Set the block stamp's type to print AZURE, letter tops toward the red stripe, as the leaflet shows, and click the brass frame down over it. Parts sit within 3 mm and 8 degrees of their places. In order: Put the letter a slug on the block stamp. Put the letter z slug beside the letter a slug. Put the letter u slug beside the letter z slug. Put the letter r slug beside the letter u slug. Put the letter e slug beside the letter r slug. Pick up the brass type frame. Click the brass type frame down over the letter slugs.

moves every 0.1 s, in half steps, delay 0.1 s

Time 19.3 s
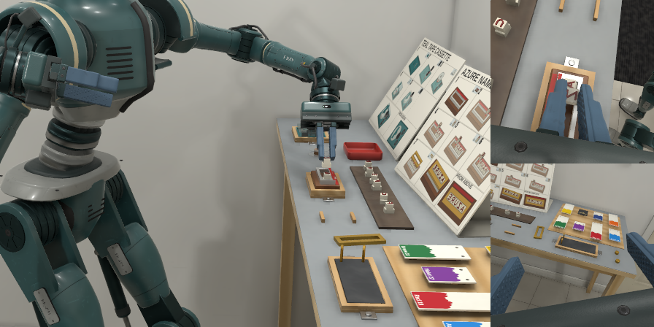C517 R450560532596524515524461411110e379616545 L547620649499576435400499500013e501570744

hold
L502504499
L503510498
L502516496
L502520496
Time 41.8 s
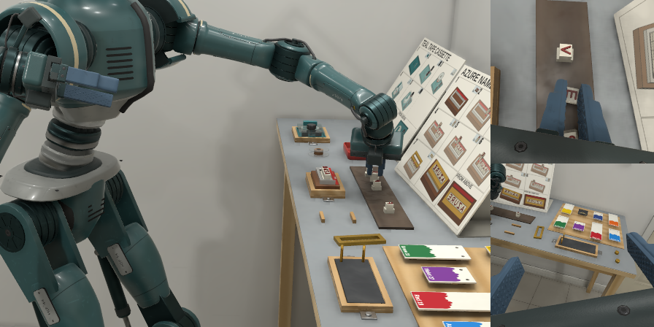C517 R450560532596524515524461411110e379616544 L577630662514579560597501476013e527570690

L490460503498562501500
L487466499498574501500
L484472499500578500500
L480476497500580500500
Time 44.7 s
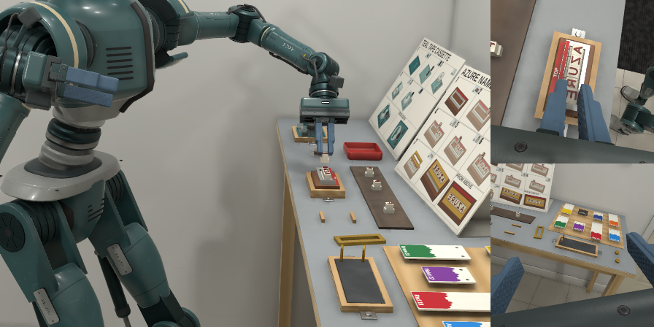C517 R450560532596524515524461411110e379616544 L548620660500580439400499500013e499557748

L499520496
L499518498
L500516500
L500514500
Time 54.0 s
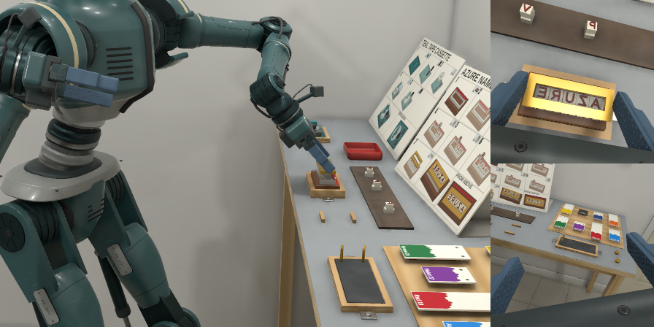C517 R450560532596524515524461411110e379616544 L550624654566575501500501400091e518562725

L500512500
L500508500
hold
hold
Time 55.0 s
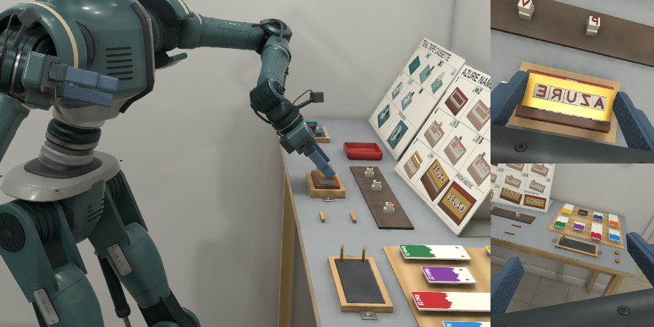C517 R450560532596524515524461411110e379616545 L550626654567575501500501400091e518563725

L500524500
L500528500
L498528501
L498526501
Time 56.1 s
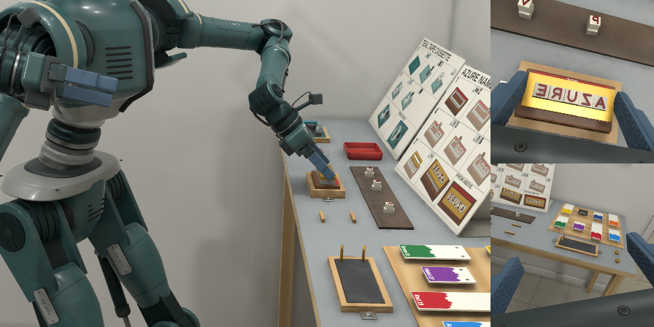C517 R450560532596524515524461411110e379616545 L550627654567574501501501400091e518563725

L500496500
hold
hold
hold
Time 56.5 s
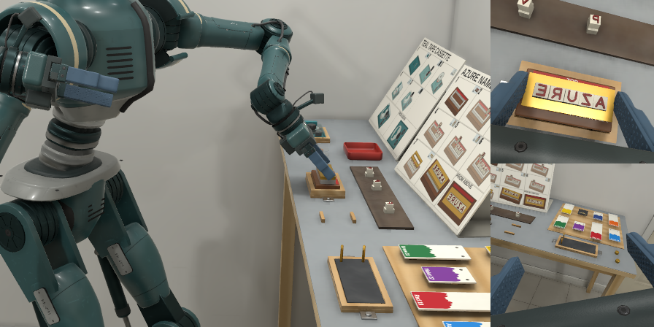C517 R450560532596524515524461411110e379616544 L550627654566575501500501400091e518563725

L500502500
L500504500500500500515
hold
hold
hold
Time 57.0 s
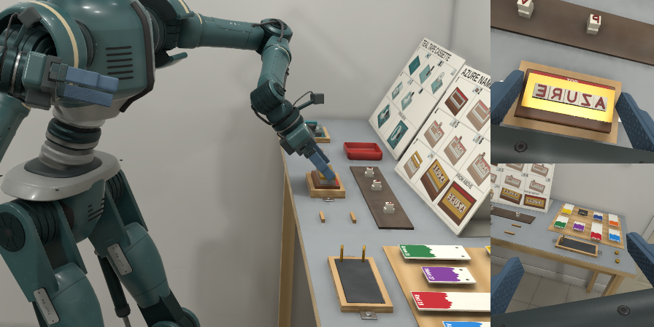C517 R450560532596524515524461411110e379616545 L550627654566575501500501400104e518563725

hold
L497492500
L496480501
L490456500
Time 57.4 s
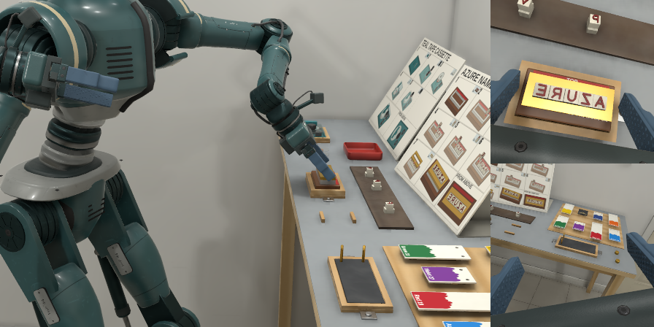C517 R450560532596524515524461411110e379616545 L549626654566575501500501400106e518563725

L484434499
L472420499e499468506
L462416498e502460506
L456420500
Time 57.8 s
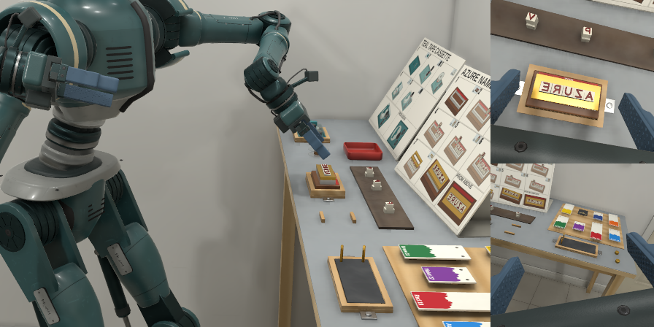C517 R450560532596524515524461411110e379616545 L544610653566575501500501400106e518556727

L456426500
L466444501
L477464499
L490484500
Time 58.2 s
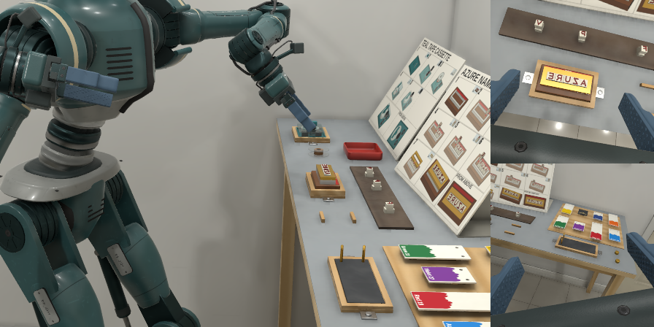C517 R450560532596524515524461411110e379616544 L537599653566575501500501400106e518552726

L497494500
hold
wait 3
L500502500
hold
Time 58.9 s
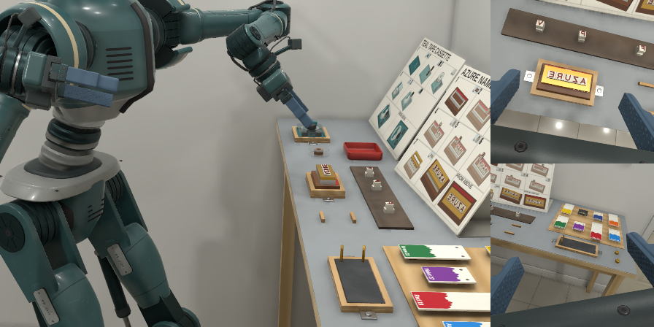C517 R450560532596524515524461411110e379616544 L536597653566575501501501400106e518551726

hold
hold
hold
hold
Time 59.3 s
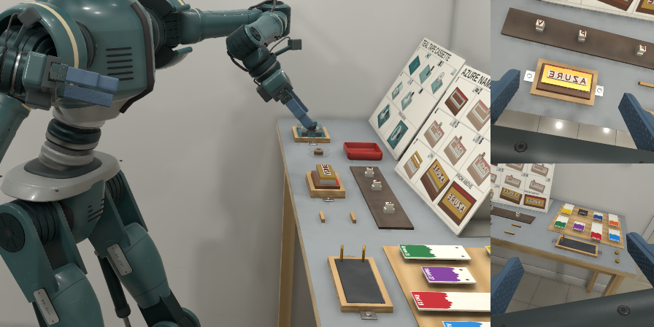C517 R450560532596524515524461411110e379616544 L536598653566575501500501400106e518551726

hold
hold
hold
hold
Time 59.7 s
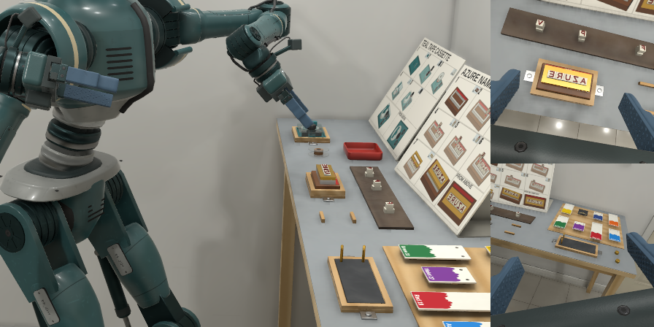C517 R450560532596524515524461411110e379616544 L536598653566575501500501400106e518551726

done
